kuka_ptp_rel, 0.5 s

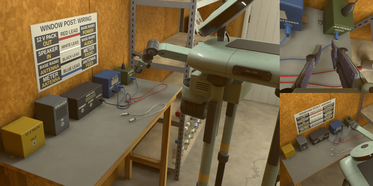R joints 90 103 -72 116 -103 77 17, 724 -269 970, 58 -28 -77, 11 -90 41, 24. Torso joints 575. Base. Camera -191 1105 1531, 50 -77 -39, -83 -55 3

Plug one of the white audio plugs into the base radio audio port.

PTP_REL {A1 4.56, A2 0.40, A3 5.93, A4 24.27, A5 -6.86, A6 1.38, A7 12.84}
SET_torso({t1 -1.3})
